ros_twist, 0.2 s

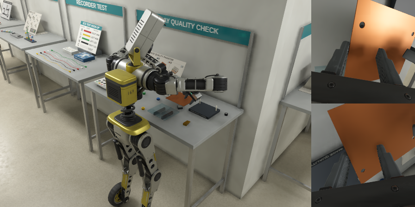R 401 -140 102, 17 49 -85, 1 87 50, 45. L 401 -4 104, 17 -49 -86, 0 -87 50, 46. Base. Camera -901 -1117 984, 62 62 -49, 71 -71 0

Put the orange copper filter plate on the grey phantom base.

right_twist: {linear: {x: 0.122, y: -0.159, z: 0.003}, angular: {x: 0.00, y: 0.00, z: 0.00}}
right_gripper: {position: 0.045}
left_twist: {linear: {x: 0.118, y: -0.162, z: 0.003}, angular: {x: 0.00, y: 0.00, z: 0.00}}
left_gripper: {position: 0.045}
cmd_vel: {linear: {x: 0.000, y: 0.000}, angular: {z: 0.00}}
